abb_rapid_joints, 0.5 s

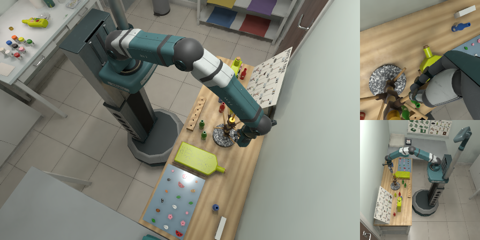R joints 7 64 65 61 61, 633 -38 281, -36 58 -73, 17 -73 -66, 0, tips 16 42 124, 21 54 125, 4 49 125. Torso joints 858. Base. Camera 550 -421 1163, -21 35 -91, 91 41 -6
MoveAbsJ [7.5,63.9,65.4,61.3,61.3], vmax, fine, tool0;
g_MoveTo 0.0;
Set_thumb [15.5,41.9,124.3];
Set_index [21.3,53.8,125.3];
Set_middle [3.8,49.4,124.9];
Set_torso [857.9];
Set_base [0.0,0.0,0.0];

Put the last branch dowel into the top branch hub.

MoveAbsJ [7.1,63.8,65.9,60.9,61.6], vmax, fine, tool0;
Set_thumb [15.1,43.6,122.8];
Set_index [20.5,51.6,124.5];
Set_middle [3.9,49.1,124.8];
